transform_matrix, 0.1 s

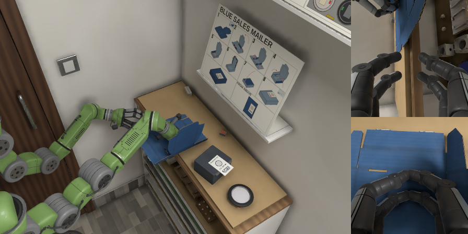R 795 37 896, 58 6 -82, 9 -100 0, 0, tips 19 -6 142, 18 4 143, -18 3 139, -18 -6 139. L 690 232 879, 82 -52 -24, -25 6 -97, 25, tips 18 21 147, 18 -21 146, -18 -21 147, -18 21 147. Base. Camera 292 -789 2050, 35 59 -73, 86 -51 0
right matrix: 0.813 0.095 0.575 0.795 0.077 -0.995 0.056 0.037 0.578 -0.002 -0.816 0.896; gripper: 0.000; thumb: 0.019 -0.006 0.142; index: 0.018 0.004 0.143; middle: -0.018 0.003 0.139; ring: -0.018 -0.006 0.139
left matrix: -0.517 -0.250 0.819 0.690 -0.852 0.058 -0.520 0.232 0.082 -0.966 -0.243 0.879; gripper: 0.025; thumb: 0.018 0.021 0.147; index: 0.018 -0.021 0.146; middle: -0.018 -0.021 0.147; ring: -0.018 0.021 0.147
base: 0.000 0.000 0.000

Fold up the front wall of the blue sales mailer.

right matrix: 0.816 0.095 0.570 0.794 0.080 -0.995 0.052 0.036 0.572 0.003 -0.820 0.884; thumb: 0.019 -0.003 0.140; index: 0.018 -0.004 0.139; middle: -0.018 -0.001 0.139; ring: -0.018 0.000 0.139
left matrix: -0.516 -0.251 0.819 0.691 -0.852 0.058 -0.520 0.232 0.082 -0.966 -0.244 0.878; gripper: 0.026; index: 0.018 -0.020 0.146; middle: -0.018 -0.021 0.146; ring: -0.018 0.022 0.147
